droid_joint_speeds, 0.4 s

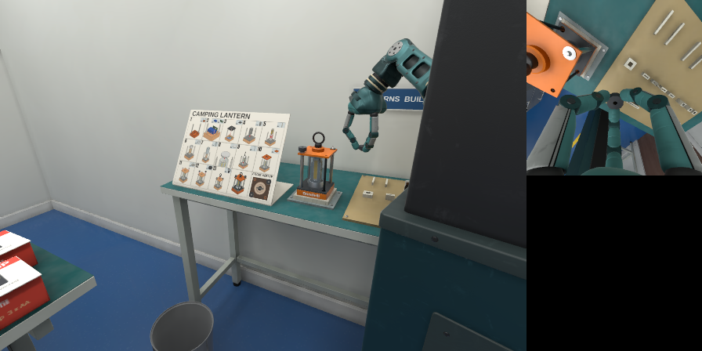R joints -47 18 96 35 -93 124, 320 353 178, 1 0 -100, 37 -93 0, 20, tips 0 -16 152, 16 9 153, -17 10 153. Torso joints 824. Base. Camera -408 41 370, 66 66 -35, 70 -72 -2

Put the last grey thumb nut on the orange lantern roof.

[-0.23, 0.51, -0.65, 0.12, -0.08, -0.32, 0.96, 0.000, 0.000, 0.000, 0.000, 0.000, 0.000, 0.000, 0.000, 0.000, 0.000, 0.000, 0.000, 0.000]
